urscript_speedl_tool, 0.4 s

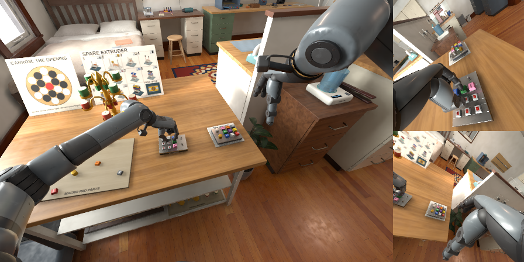R 183 262 352, 0 100 0, 7 0 100, 96, tips 17 -13 122, 29 106 123, 6 107 125, -18 107 121. L -120 556 493, 5 100 0, -90 4 -44, 8, tips 17 -29 124, 25 -63 125, 6 -44 75, -13 -40 66. Camera 1405, 0 72 70, 100 0 0

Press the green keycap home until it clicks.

speedl(in_tool([0.000, 0.000, 0.000, 0.00, 0.00, 0.00]), a=5) # right
rq_move(0) # right
set_thumb([0.000, 0.000, 0.000]) # right
set_index([0.000, 0.000, 0.000]) # right
set_middle([0.000, 0.000, 0.000]) # right
set_ring([0.000, 0.000, 0.000]) # right
speedl(in_tool([0.000, -0.002, -0.043, 0.00, 0.00, 0.00]), a=5) # left
rq_move(224) # left
set_thumb([0.000, 0.000, 0.000]) # left
set_index([0.000, -0.002, 0.001]) # left
set_middle([0.000, 0.000, 0.000]) # left
set_ring([0.000, 0.000, 0.000]) # left
